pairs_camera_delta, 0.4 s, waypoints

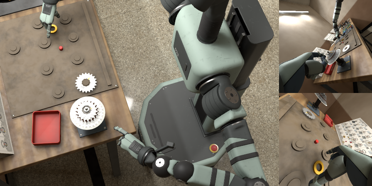R -355 -275 1778, -1 37 93, -34 88 -35, 61, tips 13 -11 103, 13 89 104, 5 37 63, -8 34 55. L -53 166 1499, -39 6 92, 69 68 25, 0, tips 27 -65 79, 24 -93 102, 4 -34 54, -8 -32 49. Base. Camera 2453, 1 -37 -93

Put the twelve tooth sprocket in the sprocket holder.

R: position x=+4 y=-3 z=-29 rotation rx=-0.3 ry=+0.4 rz=+0.4 grip=-7 thumb thumb_x=+0 thumb_y=+6 thumb_z=+1 index index_x=+0 index_y=-7 index_z=+1 middle middle_x=+0 middle_y=+0 middle_z=-1 ring ring_x=+0 ring_y=+0 ring_z=+0 | L: position x=+0 y=+0 z=+0 thumb thumb_x=+1 thumb_y=-1 thumb_z=+0 index index_x=+0 index_y=+0 index_z=+0 middle middle_x=+0 middle_y=+0 middle_z=+0 ring ring_x=+0 ring_y=+0 ring_z=+1 | base forward=+0 left=+0 turn_left=+0.0
